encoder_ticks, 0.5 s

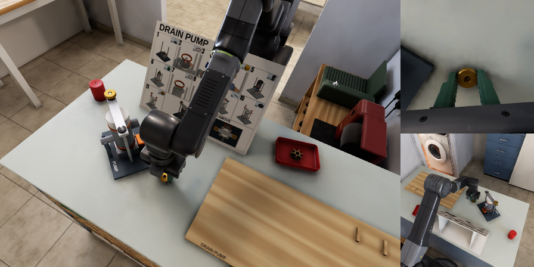R joints -2 65 55 0 59 -1, 720 -37 17, 1 0 -100, -6 100 0, 28. Torso joints 539. Base. Camera 962 153 646, -55 -22 -80, -48 88 9
2020,2787,2676,2047,2724,2035,28,539,0,0,2048

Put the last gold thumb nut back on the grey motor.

2023,2738,2668,2048,2782,1908,20,539,0,0,2048
